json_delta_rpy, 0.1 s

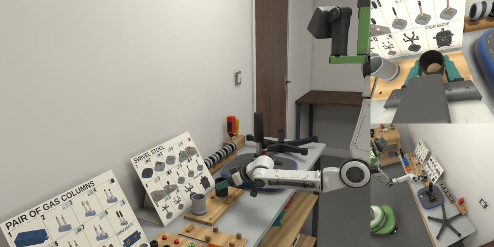R 911 64 81, 86 -2 -50, -2 -100 0, 57. Base. Camera 291 1295 729, 52 -81 -25, -85 -53 -6

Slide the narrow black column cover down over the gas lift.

{"arm": {"position": {"x": -0.1, "y": -0.1, "z": 21.4}, "grip": 0.50}}
